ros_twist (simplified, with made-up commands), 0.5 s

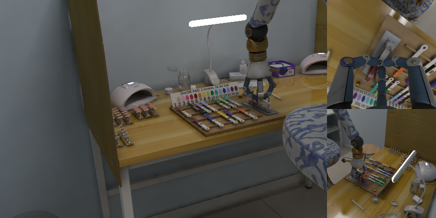R 470 59 50, 1 -8 -100, -10 99 -8, 13, tips 0 -16 133, 11 7 133, -11 7 132. Base. Camera -647 690 477, 92 -22 -33, -26 -96 -8

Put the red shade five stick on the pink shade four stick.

twist: {linear: {x: 0.001, y: 0.000, z: -0.033}, angular: {x: 0.00, y: 0.00, z: 0.00}}
gripper: {position: 0.014}
thumb: {thumb_x: 0.000, thumb_y: -0.006, thumb_z: 0.002}
index: {index_x: 0.007, index_y: 0.006, index_z: 0.002}
middle: {middle_x: -0.007, middle_y: 0.004, middle_z: 0.001}
cmd_vel: {linear: {x: 0.000, y: 0.000}, angular: {z: 0.000}}
